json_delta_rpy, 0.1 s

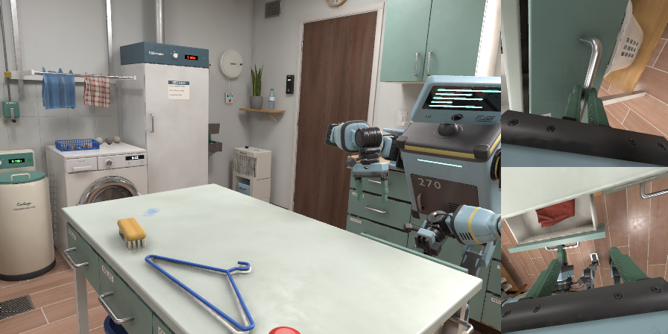R 562 -46 964, 0 18 -98, 1 -98 -18, 82. L 512 99 757, 85 1 -53, -53 0 -85, 12. Base. Camera 1658 601 1300, -63 -75 -20, -77 64 3

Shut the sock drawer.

{"right": {"position": {"x": -7.5, "y": -7.1, "z": 6.1}, "rotation": {"roll": -1.0, "pitch": 0.0, "yaw": 0.0}, "grip": 0.80}, "left": {"position": {"x": 7.8, "y": -0.2, "z": 0.0}, "grip": 0.00}}
